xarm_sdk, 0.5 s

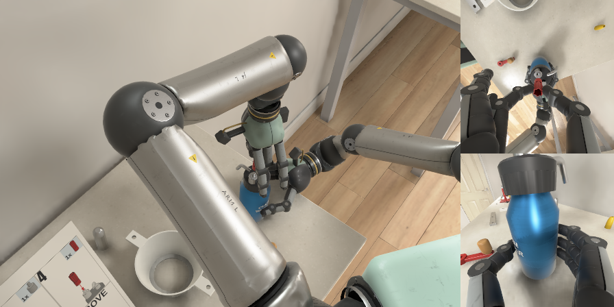R 529 125 53, -29 95 -9, 96 29 0, 62, tips 0 -42 144, 23 38 146, 0 38 146, -23 38 146. L 512 144 243, 0 0 -100, 99 13 0, 11, tips 0 17 144, 23 -78 145, 0 -12 146, -23 -78 145. Base. Camera -87 417 1139, 56 -20 -80, -28 -96 4
right.set_servo_cartesian([528.7, 125.1, 52.8, -178.0, -84.6, 105.1])
right.set_gripper_position(421)
right.move_thumb(0.0, -42.2, 144.2)
right.move_index(23.0, 37.7, 146.4)
right.move_middle(0.0, 38.0, 146.3)
right.move_ring(-23.0, 38.3, 146.4)
left.set_servo_cartesian([512.0, 144.3, 242.7, -179.9, 0.2, 97.3])
left.set_gripper_position(77)
left.move_thumb(0.0, 16.9, 144.3)
left.move_index(23.0, -78.3, 145.1)
left.move_middle(0.0, -12.3, 145.5)
left.move_ring(-23.0, -77.7, 144.9)
base.move(0.0, 0.0, 0.0)

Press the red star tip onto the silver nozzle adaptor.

right.set_servo_cartesian([528.7, 125.2, 52.7, -176.6, -84.6, 103.7])
right.set_gripper_position(324)
right.move_thumb(0.0, -8.3, 134.8)
right.move_index(23.0, 19.1, 142.7)
right.move_middle(0.0, 19.2, 142.8)
right.move_ring(-23.0, 19.2, 142.7)
left.set_servo_cartesian([511.3, 145.3, 238.0, -179.4, 0.1, 97.3])
left.set_gripper_position(0)
left.move_thumb(0.0, 4.4, 139.3)
left.move_index(23.0, -78.5, 145.1)
left.move_middle(0.0, 7.9, 136.1)
left.move_ring(-23.0, -77.4, 145.0)
base.move(-0.1, -0.2, 0.0)
